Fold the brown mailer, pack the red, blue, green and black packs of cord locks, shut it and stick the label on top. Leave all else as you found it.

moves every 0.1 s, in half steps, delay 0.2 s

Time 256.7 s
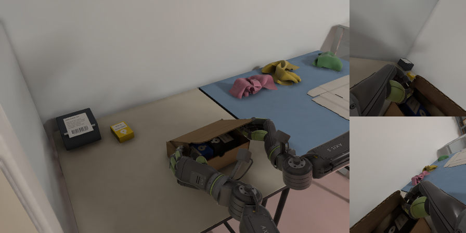C536 R551630412425528559555478581000t519541623i521557625m504553624r488556621l473554610e642605383 L509629389489527596597522505002t516461623i521443625m504445624r488440621l472445609e549606271

Lr500501500
Lt497495498
L502498499500500500500
hold
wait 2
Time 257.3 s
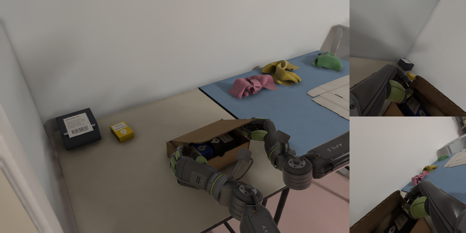C536 R551630412425528559555478581000t519541623i521557625m504553624r488556621l473554610e643605383 L510629389488527596598521506003t515462624i521443624m504444624r488440621l472445609e549606271

Li500502499
Lt499498499i500501499
Lt500501500i500499500
L501500498t500503500i500498500m500497500r500497500l500497500
L501504496497502503500t500502500m500498500r500498500e503504497
L504498486493504504500t500502500i500498500m500498500r500498500e507508483
L510484470491502505500t500505500i500495500m500495500r500496500l500495500e510510464
L500468452490502507500t499507500i500495501m500494501l501492500e507506448
L480456441486502510500t499504500i500498501m500497501r500499500l500493500e489492436
